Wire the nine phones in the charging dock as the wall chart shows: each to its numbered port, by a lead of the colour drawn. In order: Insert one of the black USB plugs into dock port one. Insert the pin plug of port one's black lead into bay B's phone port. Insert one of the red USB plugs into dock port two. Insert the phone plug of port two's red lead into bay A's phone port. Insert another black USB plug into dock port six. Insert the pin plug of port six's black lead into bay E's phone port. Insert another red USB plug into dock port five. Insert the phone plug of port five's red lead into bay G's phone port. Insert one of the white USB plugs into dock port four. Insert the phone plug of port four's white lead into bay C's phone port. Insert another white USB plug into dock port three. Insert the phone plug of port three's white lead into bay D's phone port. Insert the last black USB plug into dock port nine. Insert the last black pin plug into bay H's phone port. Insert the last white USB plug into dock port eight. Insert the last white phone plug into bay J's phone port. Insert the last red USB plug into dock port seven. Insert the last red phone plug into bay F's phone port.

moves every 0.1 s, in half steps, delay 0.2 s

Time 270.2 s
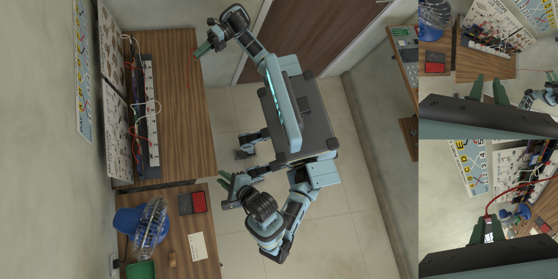C573 R514748403425526440518597518015e566795484 L540755288451569553506442581022e596780226

R469596511535504511500
R459602515541504512500
R450606519546502515500
R441610523553498514500
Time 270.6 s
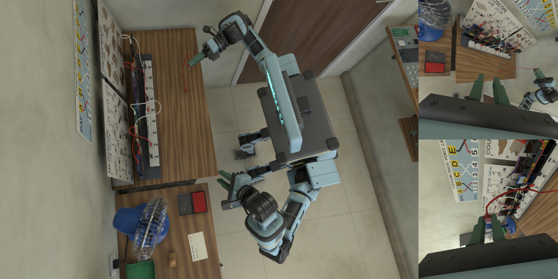C573 R508768405420533450512591540015e575798490 L540755289451569553506442581022e596780226

R435608525558496514500
R430610527562494514500
R432610528563492513500
R432608528565490509500e481526485
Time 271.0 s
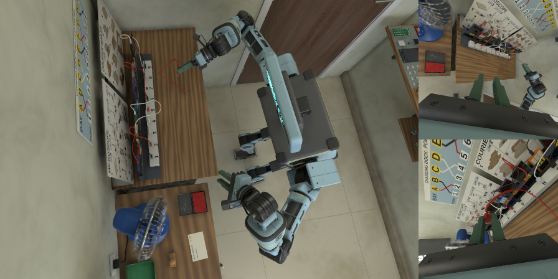C573 R495791411417543464503568574015e576802490 L540755289451569553506442582022e596780226

R433606526567488505500
R432602523565488505500
R431598520556488504500
R428582512538492504500
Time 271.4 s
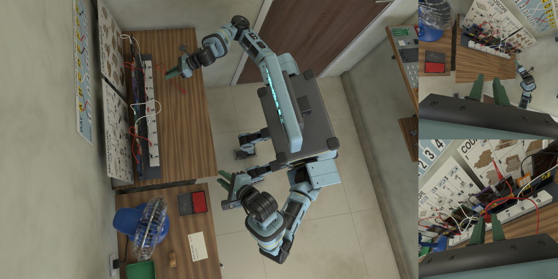C573 R480815417417552480493525597015e570809485 L540755289451569553506442582022e596780226

R428564501521496502500
R436552494
R447548493
R467544494
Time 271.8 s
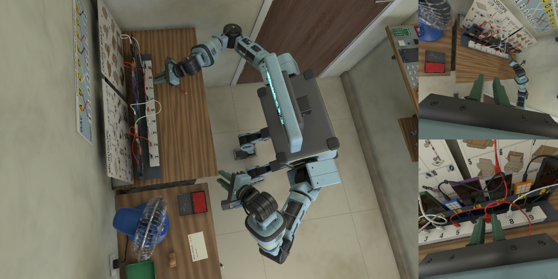C573 R465831419417555490487499599015e563816478 L540755289451569553506442582022e596780226

R484536496
R494520499
R498506499
hold
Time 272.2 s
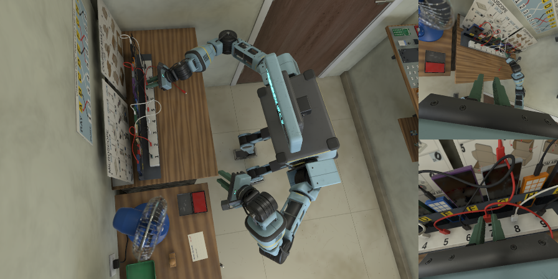C573 R459840418417555490487500599015e561820475 L540755289451569553506442582022e596780226

hold
R500506500499500502500
R500512500
R500512500499500502500
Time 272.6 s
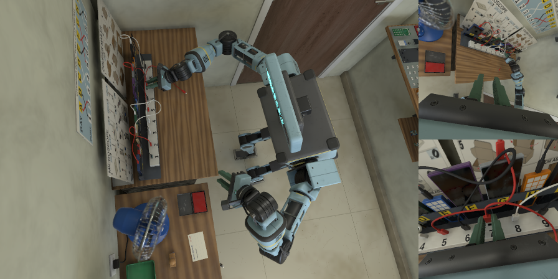C573 R459841418417554489487500599015e562820475 L540755289451569553506442582022e596780226

R500510500
R500510500
R500510500
R500510500
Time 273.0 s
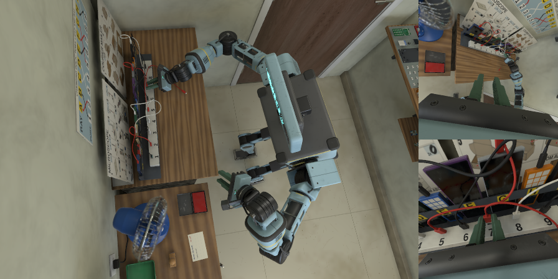C573 R459844418416554489487500599015e562821475 L540755289451569553506442582022e596780226

R500510500
hold
hold
hold
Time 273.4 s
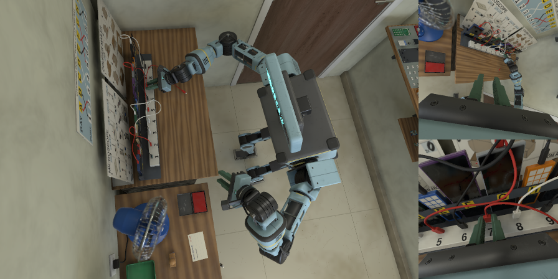C573 R458845418416553489487500599015e562822475 L540755288451569553506442581022e596780226

R503508499
R503514499
R502518501
R502520501
R502526501
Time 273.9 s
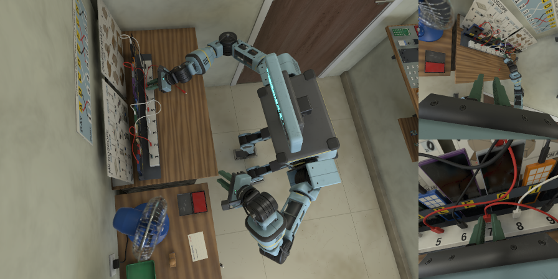C573 R458845418415552489487500599015e563822475 L540755288451569553506442581022e596780226

R502530501
hold
hold
R502520501
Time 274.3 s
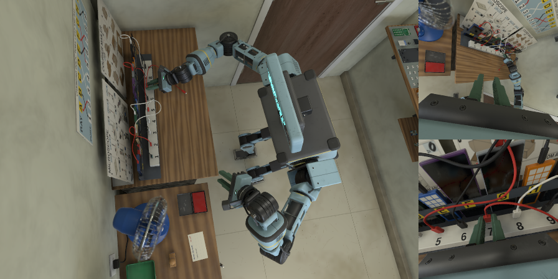C573 R458846418414550489487500599015e563823475 L540755288451569553506442581022e596780226

R502516501
R502512501
R502508501
hold
